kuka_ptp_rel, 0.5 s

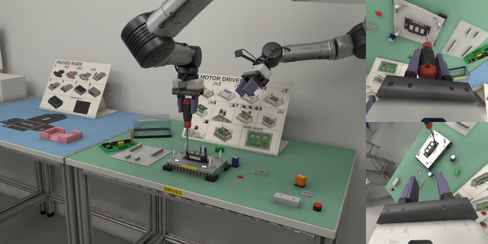R joints 36 32 -68 95 -99 50 -34, 428 -25 1107, -6 72 -69, 96 -14 -23, 42. L joints 37 35 -66 93 49 -82 1, 459 189 1059, -1 0 -100, 77 63 -1, 33. Torso joints 690. Base. Camera -543 782 1349, 83 -48 -28, -49 -87 1

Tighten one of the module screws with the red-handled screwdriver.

L: PTP_REL {A1 8.43, A2 2.21, A3 -12.76, A4 0.30, A5 5.54, A6 6.37, A7 -57.66}
L: GRIP(19.8)
